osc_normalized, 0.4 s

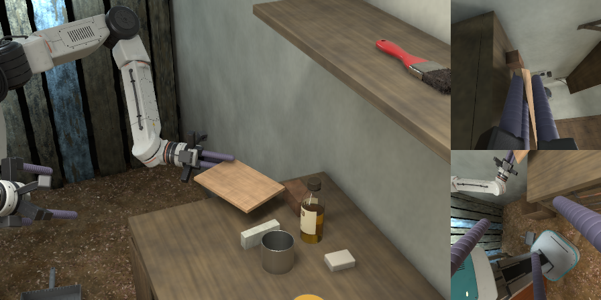R 421 -105 235, 9 80 -60, 97 -20 -11, 116. L 633 391 78, 100 4 -2, 2 -1 100, 18. Camera 1154 -917 964, -33 79 -51, 93 36 -3

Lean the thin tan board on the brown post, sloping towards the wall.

[0.003, 0.001, -0.001, 0.000, 0.000, 0.000, -1.00, 0.165, -0.034, 0.173, 0.028, 0.093, 0.427, 1.00]
